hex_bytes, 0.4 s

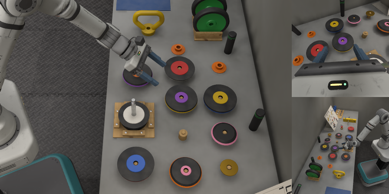R 50 1045 806, 77 58 -26, -32 0 -95, 80. Camera 2041, 0 83 56, 100 0 0

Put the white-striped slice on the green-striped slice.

75D424A428938067A3456
